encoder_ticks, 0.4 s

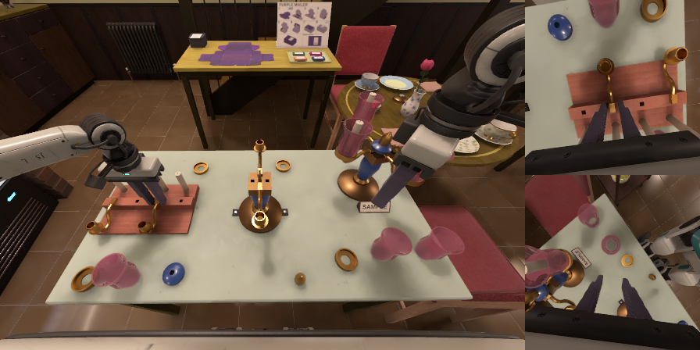R joints 101 62 -88 122 -79 98 -164, 370 -253 227, 0 0 -100, -71 71 0, 45. L joints 77 58 -90 96 -98 80 -141, 465 328 50, -1 0 -100, -1 100 0, 27. Torso joints 345. Base. Head 0 50. Camera 147 0 549, 64 0 -77, 0 -100 0
3200,2750,1052,3439,1151,3159,187,45,2919,2713,1022,3142,930,2953,443,27,345,0,0,2048,2048,2617

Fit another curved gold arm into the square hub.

3200,2750,1052,3440,1151,3159,187,45,2918,2718,1022,3150,925,2948,446,0,345,0,0,2048,2048,2617
